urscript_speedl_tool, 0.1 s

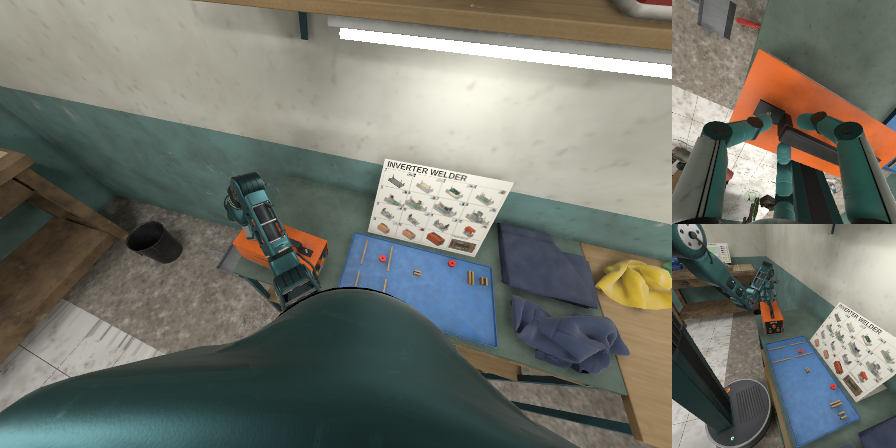R -266 641 391, 5 100 0, 92 -4 -39, 35, tips 0 -25 152, 23 13 152, -23 13 152. Base. Camera 804, 0 84 54, 100 0 0

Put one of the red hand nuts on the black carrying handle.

speedl(in_tool([0.002, 0.006, -0.148, 0.00, 0.00, 0.00]), a=5)
rq_move(194)
set_thumb([0.000, 0.000, 0.000])
set_index([0.000, 0.000, 0.000])
set_middle([0.000, 0.000, 0.000])
set_base([0.000, 0.000, 0.00])
